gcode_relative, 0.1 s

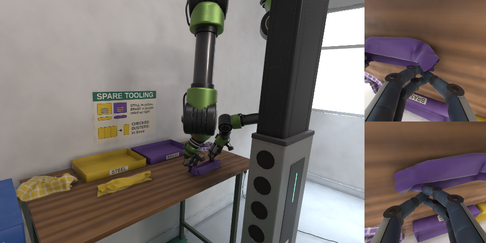R 321 -145 894, 36 23 -91, -8 97 21, 0, tips 0 -5 145, 12 4 147, -12 2 146. L 315 36 893, 35 -32 -88, 12 95 -30, 0, tips 0 3 145, 12 -7 147, -12 0 146. Base. Camera -430 777 1344, 73 -66 -21, -66 -75 4

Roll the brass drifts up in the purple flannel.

T1 G91 G1 X-1.3 Y-0.2 Z0.1 A0.1 B-0.9 C0.2 S0.0
T2 G91 G1 X-1.7 Y-0.1 Z0.3 A0.2 B-1.0 C-0.2 S0.0
